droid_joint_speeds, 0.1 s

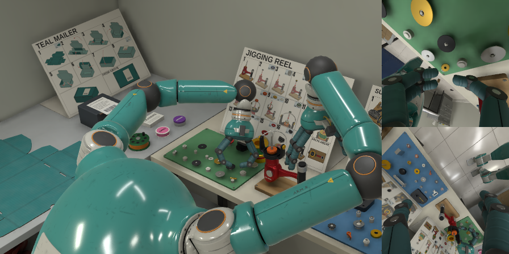R joints 133 67 -69 99 113 -106 -89, 482 -156 255, 1 0 -100, -90 43 0, 126, tips 0 -75 146, 12 74 147, -12 74 147. L joints 104 62 -72 78 -62 97 9, 508 186 37, -44 -25 -86, 80 -55 -25, 24, tips 0 21 129, 12 -20 131, -12 -21 131. Torso joints 355. Base. Camera -536 -1011 1153, 51 69 -52, 77 -63 -8

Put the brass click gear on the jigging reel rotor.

[0.00, 0.00, 0.00, 0.00, 0.00, 0.00, 0.00, 0.00, 0.000, 0.000, 0.000, 0.000, 0.000, 0.000, 0.000, 0.000, 0.000, -0.01, -0.02, 0.00, -0.04, 0.00, 0.01, -0.06, 0.81, 0.000, 0.000, 0.000, 0.000, 0.000, 0.000, 0.000, 0.000, 0.000, 0.000, 0.000, 0.000, 0.00]
